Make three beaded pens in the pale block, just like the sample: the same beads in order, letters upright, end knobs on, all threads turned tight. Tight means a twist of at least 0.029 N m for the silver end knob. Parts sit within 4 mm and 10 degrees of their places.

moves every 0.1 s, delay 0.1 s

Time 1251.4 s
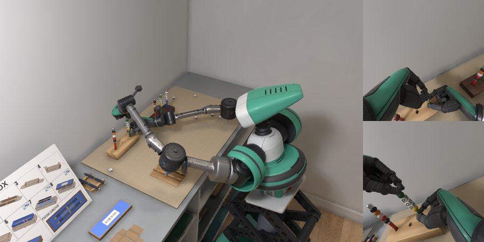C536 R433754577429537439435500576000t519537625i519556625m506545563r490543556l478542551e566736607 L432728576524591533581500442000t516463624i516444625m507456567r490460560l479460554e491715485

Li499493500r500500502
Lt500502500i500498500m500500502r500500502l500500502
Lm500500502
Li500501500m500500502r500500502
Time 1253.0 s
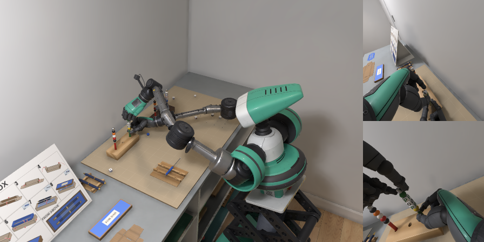C536 R433754577429537439435500576000t518537625i519556625m506545563r490543556l478542551e566736608 L432727576470591528567500574009t515470625i515436625m507456574r490460566l479461559e498702505

hold
hold
Lt500497500i500502500
L501500499t500495500i500505500
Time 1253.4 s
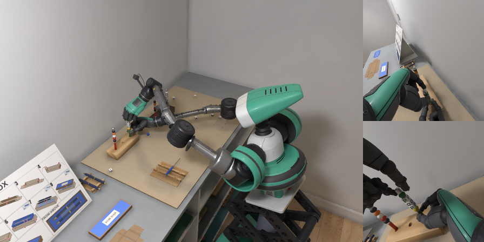C536 R433754577429537439435500576000t518537625i519556625m506545563r490543556l478542551e566736608 L433728576468591525562500579009t515470625i515436625m507456574r490460566l479461559e499703509

Lt500495500
L500499499500501500500t500495500i501505500
Lt500495500i501505500
L501500500500503500500t500497500i500502500
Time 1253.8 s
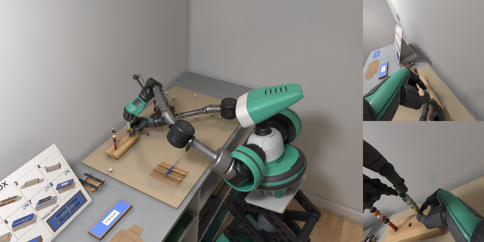C536 R433754577429537439435500576000t518537625i519556625m506545563r490543556l478542551e566736608 L433728576469592525562500578002t515466625i516441626m507456574r490460566l479461559e499703508

L501500500500511500500t500496498i500505498
Rt502519493i500484494 L499499499500521500500t500492497i501509497m500500497r500500497l500500498e494497471
L498499497500530500500
L499499497501537499500t501491497m500500497r500500497l501500497
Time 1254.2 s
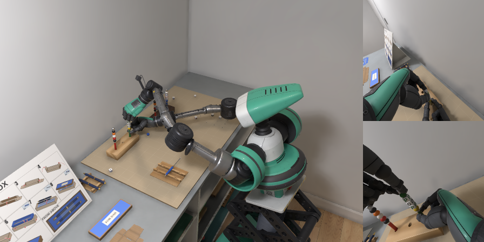C536 R433754577429537439435500576000t518537625i517556626m506545563r490543556l478542551e566736608 L432728576475592531578500562000t515464624i516442625m507456573r490460565l479461558e497702502

L498499498501537499500m500500497r500500497l501499497
L498499499501531500500m500500497r500500497
L499498500501519500500i502509497m500500497r500500497l500500498e498506483
Lm500500497r500500497l500500498
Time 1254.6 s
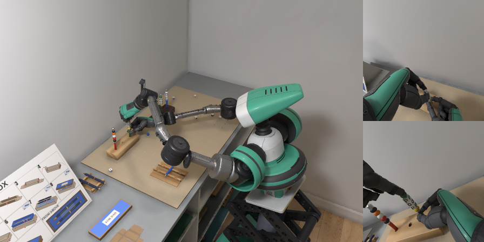C536 R433754577429537439435500576000t517537625i516556626m506545563r490543556l478542551e566736608 L432728576493592539598500518000t515464624i516442626m507456569r491460561l479460555e494706486

hold
Lm500500497r500499497l500499498
hold
Lm500500497l500499498
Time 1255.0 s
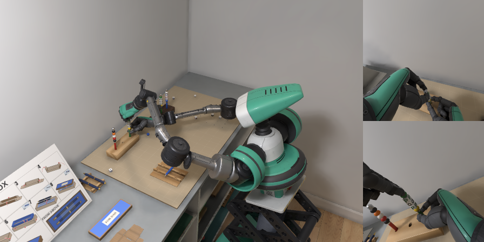C536 R433754577429537439435500576000t517537625i516556626m506545563r490543556l478542551e566736608 L432728576494592540599500516000t515464624i517442626m507456566r491460558l479460553e494707485

L500499500500510500500
L499499500500529500500m500499498r499499499l500499499
L497499499500542500500
L495498499501546500500e495516498
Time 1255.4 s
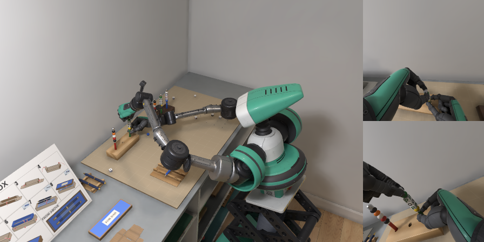C536 R433754577429537439435500576000t517537625i516556626m506545563r490543556l478542551e566736608 L432728576505592539599499488000t515464624i517442626m507455563r490459557l479459551e493709482

Rt502518493 L497498500502536500500r500498499e495510507
L499498501502518500500
hold
hold
